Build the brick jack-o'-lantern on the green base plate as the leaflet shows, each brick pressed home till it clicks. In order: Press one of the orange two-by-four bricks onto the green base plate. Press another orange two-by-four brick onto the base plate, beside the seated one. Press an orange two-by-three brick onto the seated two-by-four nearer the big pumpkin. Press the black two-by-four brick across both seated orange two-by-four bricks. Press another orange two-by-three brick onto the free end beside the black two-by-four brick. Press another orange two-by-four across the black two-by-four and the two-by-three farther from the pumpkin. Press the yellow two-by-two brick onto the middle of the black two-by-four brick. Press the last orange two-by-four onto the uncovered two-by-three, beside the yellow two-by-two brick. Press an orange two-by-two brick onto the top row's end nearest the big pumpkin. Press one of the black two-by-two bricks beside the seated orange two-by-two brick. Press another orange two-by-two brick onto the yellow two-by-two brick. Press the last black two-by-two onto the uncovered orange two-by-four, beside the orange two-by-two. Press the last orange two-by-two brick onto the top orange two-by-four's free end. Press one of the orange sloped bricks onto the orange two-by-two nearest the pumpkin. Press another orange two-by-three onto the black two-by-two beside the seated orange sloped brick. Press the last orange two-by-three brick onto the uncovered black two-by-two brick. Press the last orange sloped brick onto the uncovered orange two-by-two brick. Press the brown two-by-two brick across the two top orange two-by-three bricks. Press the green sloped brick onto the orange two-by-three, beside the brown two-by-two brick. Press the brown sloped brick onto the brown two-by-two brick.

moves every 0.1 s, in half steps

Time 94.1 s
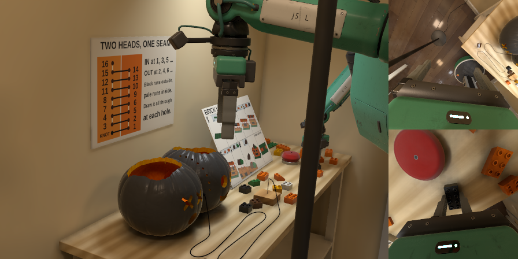C513 R629640707500600500586500552030e682509707 L515545451501600500499500600110e595503407

R503500500500500500490
R503498500500500500490
hold
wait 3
R501492499
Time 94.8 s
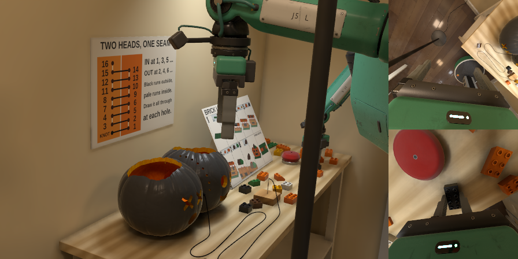C513 R629640707500600500586500552030e682509707 L515545451501600500499500600110e595503407

R501482499
R500468500
R500452500500502500500
R501428501500512500500e537464469
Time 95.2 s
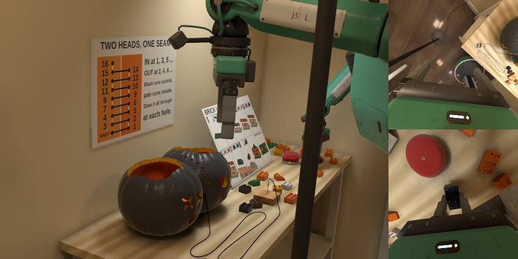C513 R629632707500600500586500550030e685505705 L515545451501600500499500600110e595503407

R499408507500522500500e549458458
R491400519500528500500e542462460
R482406535500530500500e527470471
R468428558500530500500e507490493
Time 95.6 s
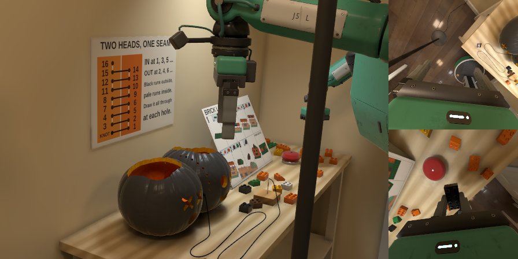C513 R626611713501600500595499531030e694496696 L515545450501600500499500600110e595503407

R458456578500530500500e482512516
R450484590499532501500
R449506594499532501500
R450518593501530501500
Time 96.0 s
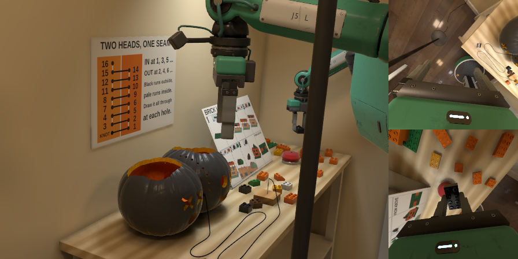C513 R615609733500600498600500508030e687501702 L515545451501600500499500600110e595503407

R453522590503530500500e444538541
R453522590503530500500e439544539
R451524591501530501500
R451526591500530500500
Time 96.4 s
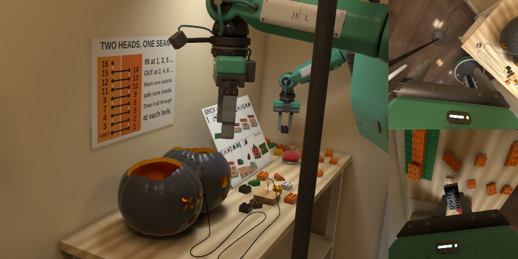C513 R604614753500600498599500485030e673509711 L515545451501600500499500600110e595503407

R453526590501530499500
R453526590503530500500
R454526588501530501500
R458526581501530501500
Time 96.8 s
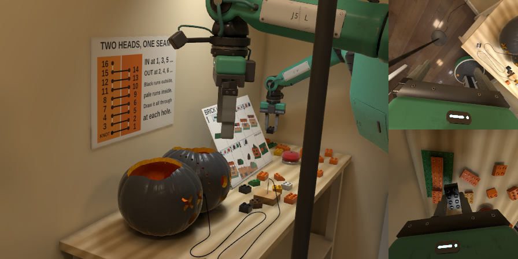C513 R593620772500600497593499462030e654518718 L515545451501600500499500600110e595503407

R463526569503530500500
R474526552503530500500
R486524533503528500500
R496512516503518500500
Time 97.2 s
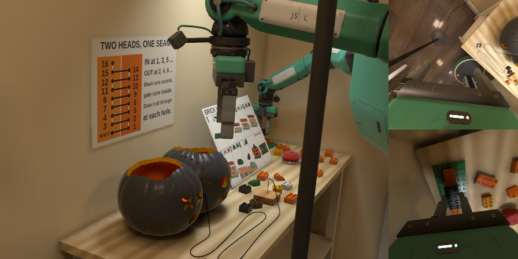C513 R587626783500600498583499444030e639526719 L515545451501600500499500600110e595503406

R502502504
hold
hold
hold
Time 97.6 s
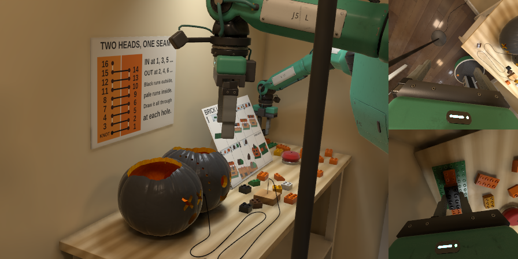C513 R587626783500600499582500443030e638526719 L515545451501600500499500600110e595503406

hold
hold
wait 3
R503496497
hold
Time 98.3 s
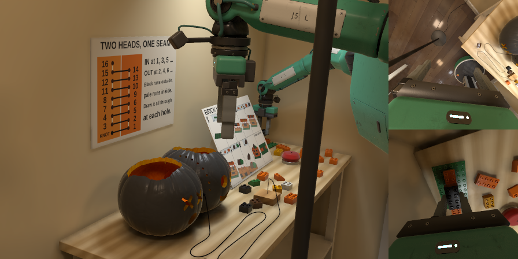C513 R587626783500600499582500443030e638526719 L515545451501600500499500600110e595503406

R503496497
hold
hold
R498510496
R496520496
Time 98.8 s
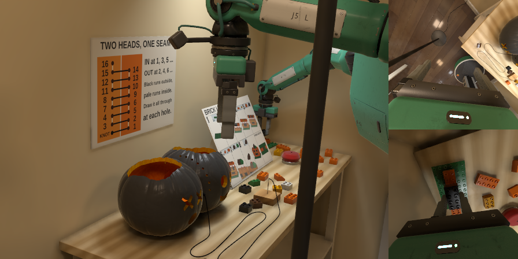C513 R587627782500600499582500443030e638527719 L515545451501600500499500600110e595503406

R496522496501500499500
R498518496
R500514494
R501508496
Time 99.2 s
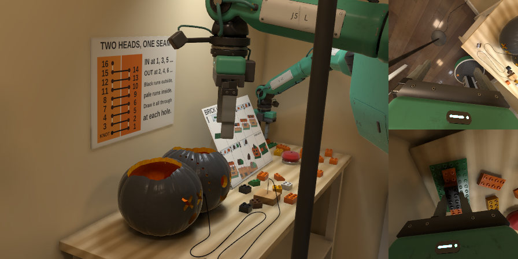C513 R586632782500600499582499443030e635528719 L515545451501600500499500600110e595503406

R503504497
R501504499
R501512499
R501520499
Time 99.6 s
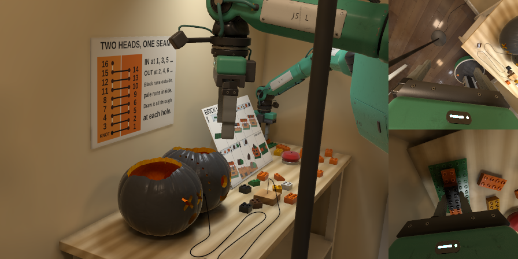C513 R587633782500600500582500443030e634529719 L515545450501600500499500600110e595503406

R501528499
R501538499
hold
hold
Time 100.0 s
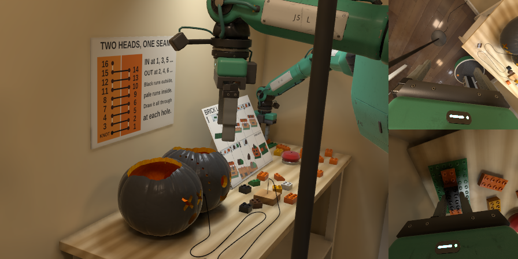C513 R587633782499600501582501442031e632530719 L515546449501600501499499600110e595503406

R501524499
R501516499
R501514499
hold
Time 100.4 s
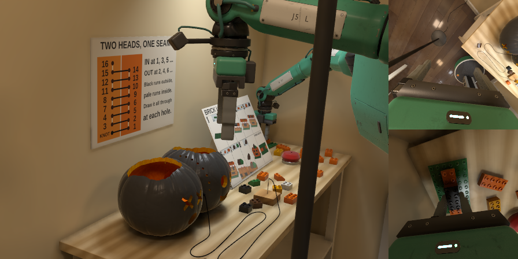C513 R587633782500600500582500442030e633529719 L515545450501600500499500600110e595503407

hold
hold
R501502499
R501494499
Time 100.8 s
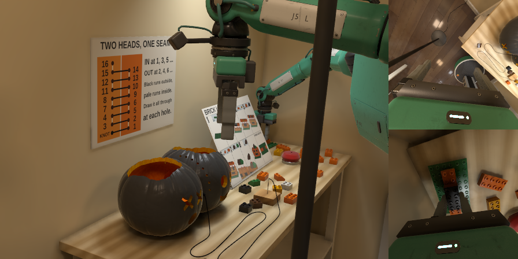C513 R587633782500600500582500443030e634529719 L515545451501600500499500600110e595503407

R500494500
R499494499
hold
R501498499
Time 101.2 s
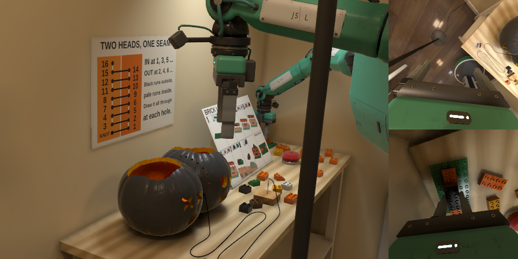C513 R586633782500600499582499443030e634529719 L515545451501600500499500600110e595503407

R501502499
R501506499
R501510499
R501518499
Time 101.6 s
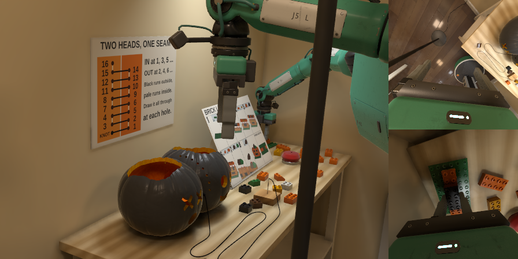C513 R586634782500600500582500443030e633529719 L515545450501600500499500600110e595503407

R501528499
R501534499
R501532499
R501530499
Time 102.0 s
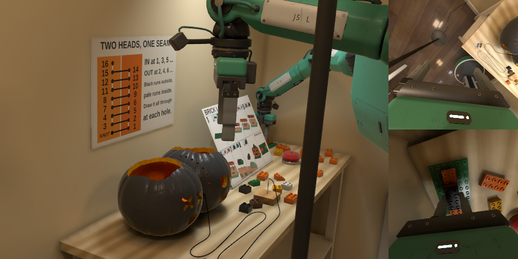C513 R586634782500600500582500443030e631530719 L515546449501600501499499600110e595503406

R501522499
R501512499
R501510499
hold
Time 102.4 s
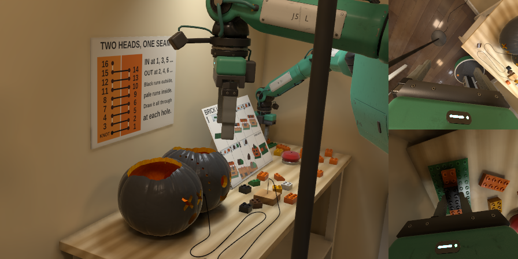C513 R586634782500600500582500443030e633530719 L515545451501600500499500600110e595503407

hold
hold
R501500501500500500500
hold
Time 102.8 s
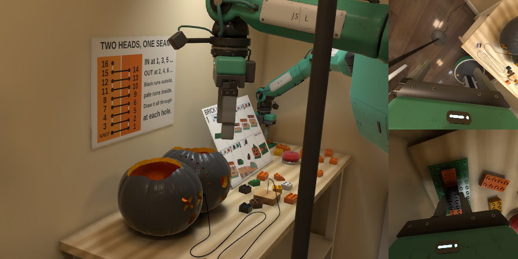C513 R586634782500600500582500443030e633530719 L515545451501600500499500600110e595503407

hold
hold
hold
R501498499
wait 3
R501498499500500500519
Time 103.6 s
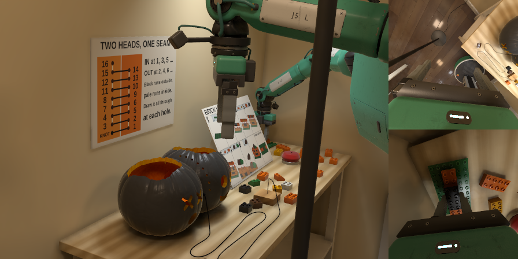C513 R586634782500600500582500443030e633530719 L515545451501600500499500600110e595503407

hold
hold
hold
hold
R504496496
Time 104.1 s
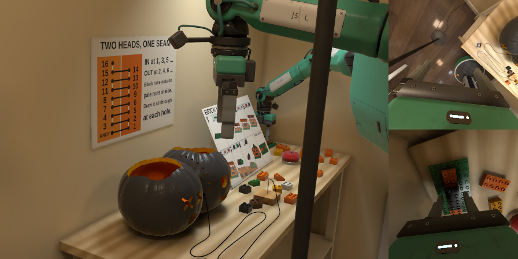C513 R586635782500600500582500443049e633530719 L515545451501600500499500600110e595503406

R505494494499500499500
R503476494
R505454488
R520436467
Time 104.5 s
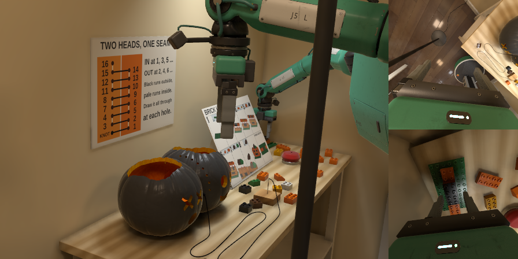C513 R587628780501600499582499443049e637527719 L515545451501600500499500600110e595503406

R533428443
R541430429
R541438423499498501500
R532454426499490501500
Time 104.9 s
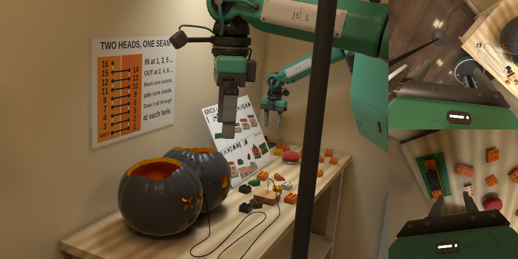C513 R595614765500600500583500444049e658515717 L515545451501600500499500600110e595503406

R524468430497478500500e553472484
R518480424499462499500e547480484
R513486417499450499500
R510494409497444500500
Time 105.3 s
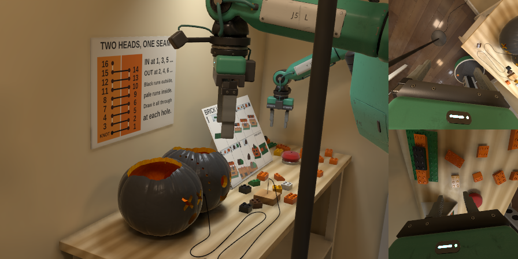C513 R599610748501600500596499472049e669508713 L515545451501600500499500600110e595503407

R504502404499440501500
R499508404500438500500
R496512404499440499500e506496497
R495516405499440499500e500502500
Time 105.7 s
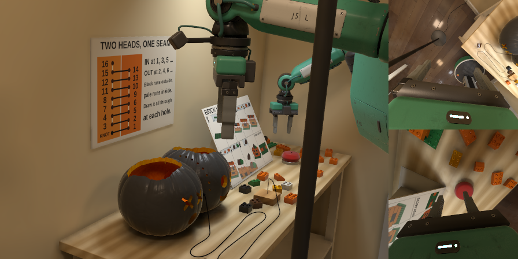C513 R598613727501600500598499519049e673505711 L515545451501600500499500600110e595503407

R492520406499438501500e492504503
R492520406499440501500e487504505
R492518406499440499500e478506509
R492518406499440499500e474510511
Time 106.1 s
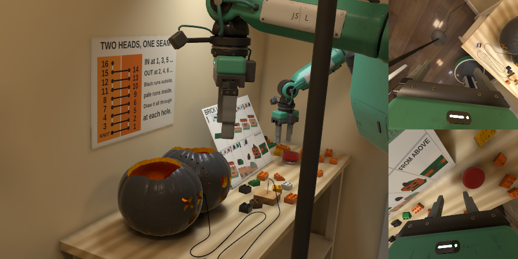C513 R596617706501600500579499561049e670506712 L515545451501600500499500600110e595503407

R492520406500440500500
R492520406500440500500
R492518406499440501500
R493518407499440501500
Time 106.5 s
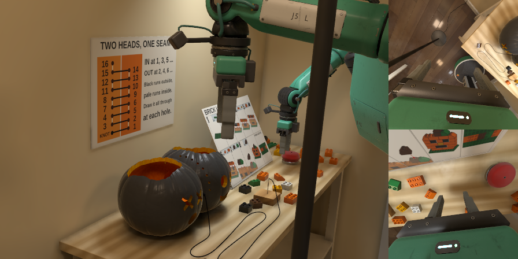C513 R594622685500600500543500590049e662509715 L515545451501600500499500600110e595503407

R492520406500440500500
R492520406499438499500
R492518406499440499500
R492518406500440500500
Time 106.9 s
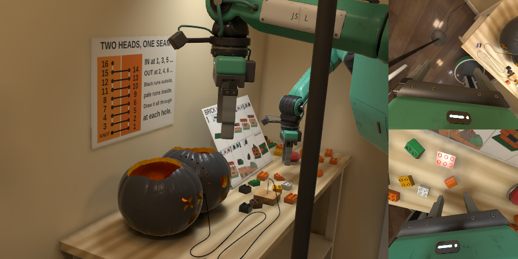C513 R592626665500600500498500600049e648517718 L515545451501600500499500600110e595503407

R492520406500440500500
R492520406499440501500
R492518406499440501500
R493518407500440500500e405578486
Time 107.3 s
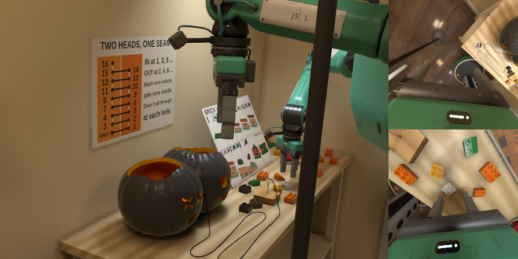C513 R590630644500600500453500588049e630532719 L515545451501600500499500600110e595504407

R493516407500440500500e399576477
R492514417500444500500
R497512427500452500500
R498506431500468500500
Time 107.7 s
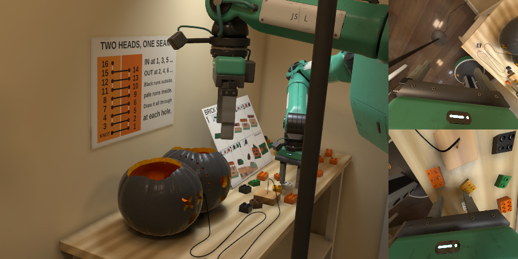C513 R589634626500600500422500563049e610548713 L515545451501600500499500600110e595503407

R499504434500480500500
R499504442499490499500
R501506457
R502504477499500501500
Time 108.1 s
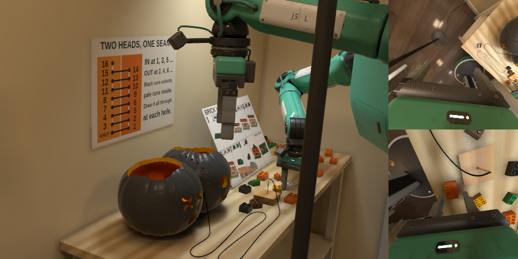C513 R588635615500600500418500558049e598558705 L515545450501600500499500600110e595503406

hold
hold
hold
hold
hold
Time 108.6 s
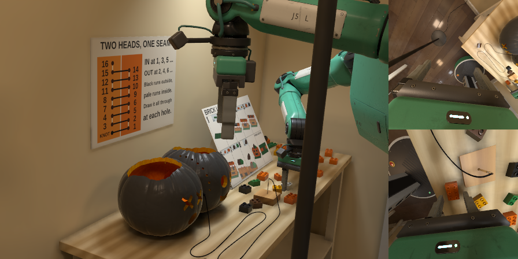C513 R588635615500600500418500558049e598559705 L515545450501600500499500600110e595503406

hold
R500500503
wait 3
R503500500
R506504500
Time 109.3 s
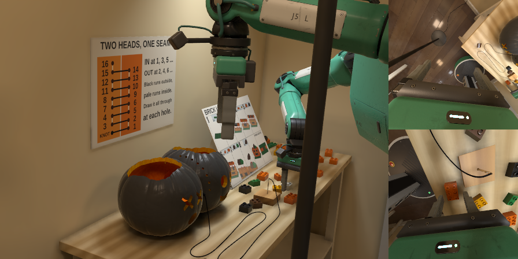C513 R588635615500600500418500558049e598559705 L515545451501600500499500600110e595503406

R506514500
R503524500
R501522501
R501514501
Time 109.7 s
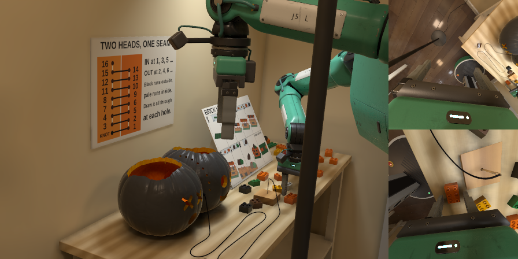C513 R588639615500600500418500558049e598560704 L515545451501600500499500600110e595503406

hold
R503502500
R501500499500500500460
R501498499500500500460
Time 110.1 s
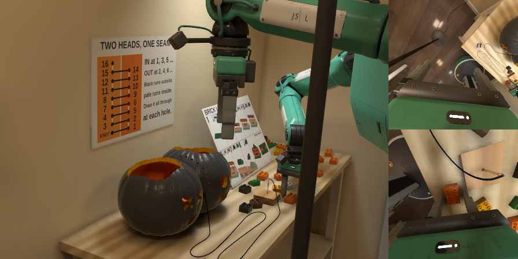C513 R588640615500600500418500558046e598561704 L515545451501600500499500600110e595503406

R501498501500500500460
R501500501500500500490
R501500501500500500490
R503498500500500500490
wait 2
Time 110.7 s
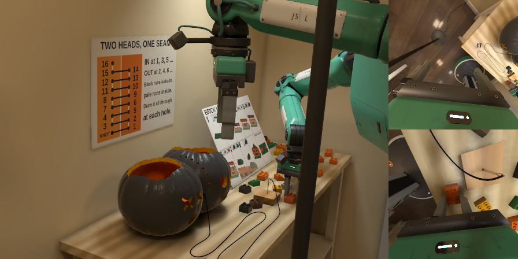C513 R588640615500600500418500558030e598561704 L515545451501600500499500600110e595503406

hold
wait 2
R501492501
R501482501
R500470508
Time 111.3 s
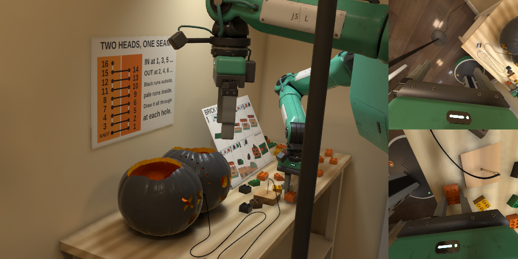C513 R588638615500600500418500558030e598560704 L515545451501600500499500600110e595503406

R501462523
R504470555500502500500
R506484585500506500500
R507490587500518500500
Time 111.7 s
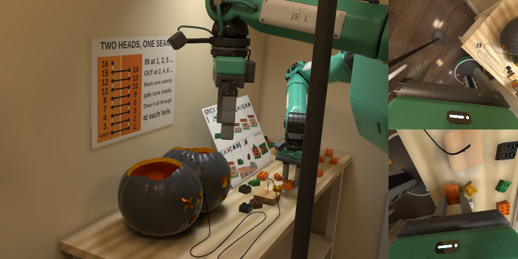C513 R589632629500600500421500561030e609549712 L515545451501600500499500600110e595503406

R506492582500534500500
R507492587500548500500
R510490599501556501500
R512490606501558501500
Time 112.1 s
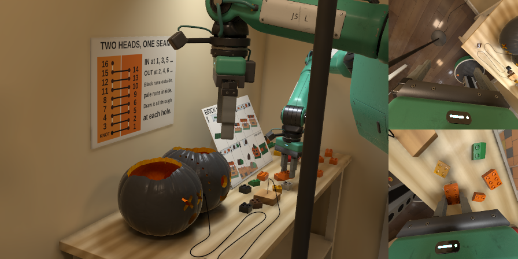C513 R590630649500600500449500586030e629533719 L515545451501600500499500600110e595503406

R513490607500558500500
R510488607500558500500
R509488606501558499500e576446494
R510488604501558499500e572460490
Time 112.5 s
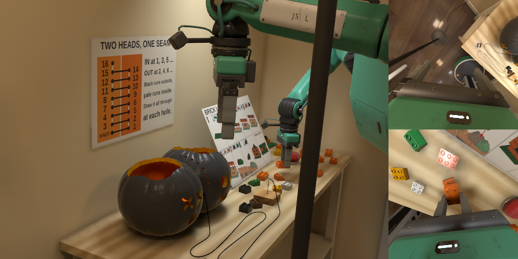C513 R592628672501600500491500600030e648518718 L515545451501600500499500600110e595504407

R512488606501560501500e563460487
R512488606501560501500e548464487
R512488606500558500500e542474487
R510488604500558500500e538482488
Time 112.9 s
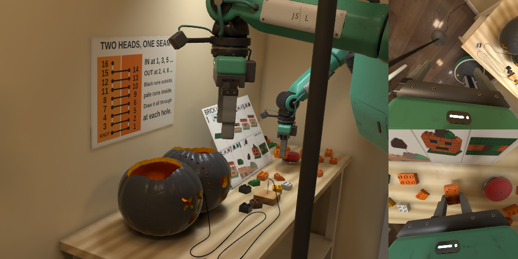C513 R594626696501600500536500593030e660510715 L515545451501600500499500600110e595503407

R510488604501558501500e528486490
R512488606503558500500e521490492
R512488606500558500500e520496494
R511488603500558500500
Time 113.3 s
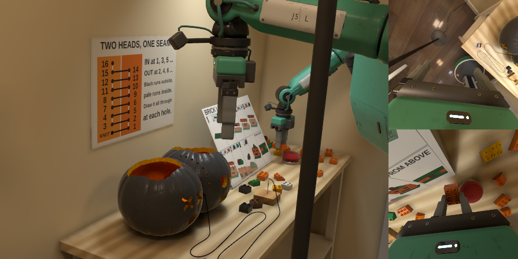C513 R596624719500600499573500568030e666508713 L515545451501600500499500600110e595504407

R512488606501560501500
R510488604501560501500
R510488604500558500500e493512505
R511488603501558499500e488520508
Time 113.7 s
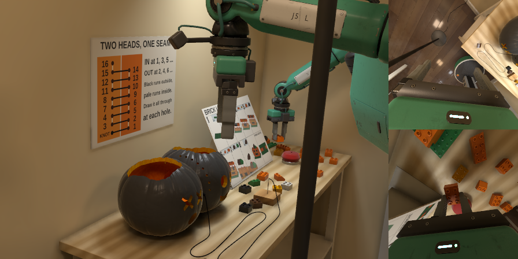C513 R598621742500600499596500529030e666509714 L515545451501600500499500600110e595503407

R511488603501558499500
R511488603503558500500
R510488604501558501500
R507490604501558501500
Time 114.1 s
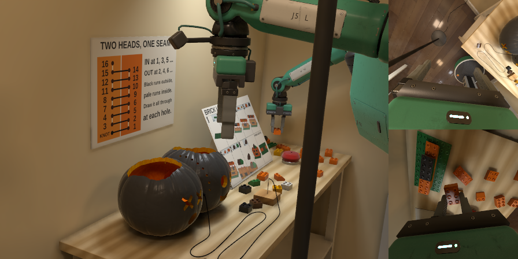C513 R600619766500600499599500484030e661513716 L515545451501600500499500600110e595503407

R506494603500558500500
R502498592501554499500
R496504578503546500500
R484516564503532500500
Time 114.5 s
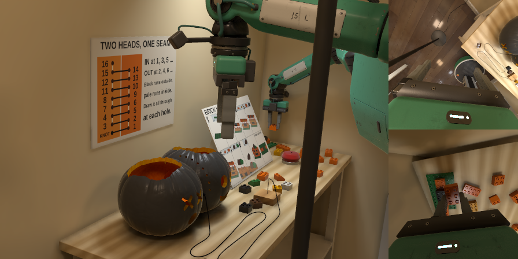C513 R599620785500600498585500448030e648520718 L515545451501600500499500600110e595503407

R477526552503520500500
R475530536
R481528523
R491516510
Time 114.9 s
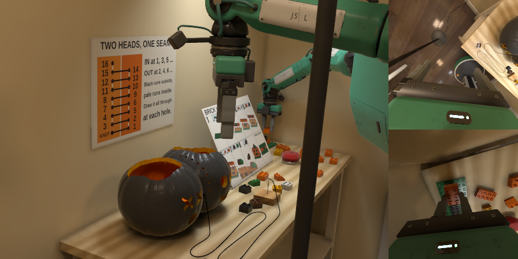C513 R594626793500600499582500443030e633529719 L515545451501600500499500600110e595503407

R499504501500500500500
hold
hold
hold
hold
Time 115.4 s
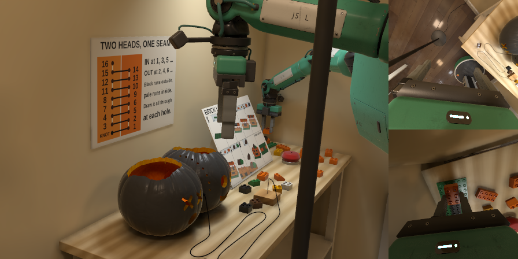C513 R594627793500600499582500443030e632531719 L515545451501600500499500600110e595503406

hold
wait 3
R503494497
hold
hold
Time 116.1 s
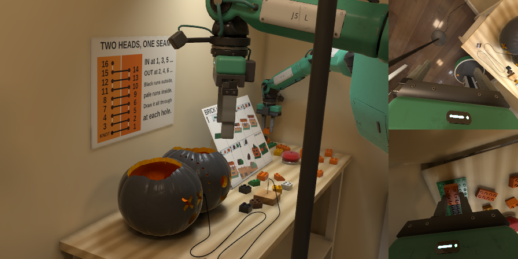C513 R594626793500600499582500443030e632530719 L515545451501600500499500600110e595503406

R503496497
hold
R501498499
R499508499
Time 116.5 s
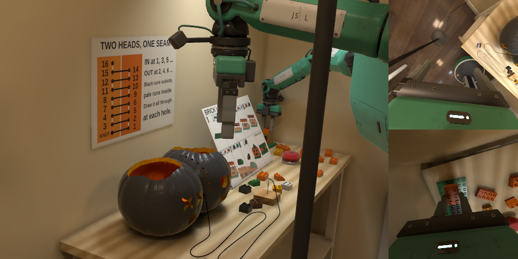C513 R594626793500600499582500443030e632530719 L515545451501600500499500600110e595503406

R497520497501500499500
R496522496
R498520496
R501512496
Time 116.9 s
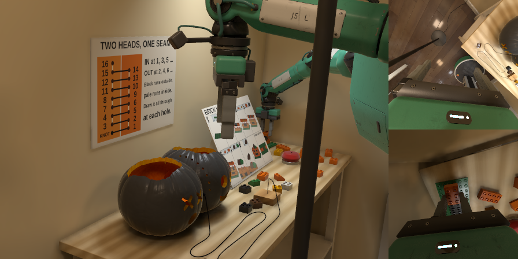C513 R593631792500600499582499443030e629533719 L515545451501600500499500600110e595503406

R501508496
R501506496
R500506497
R501510499
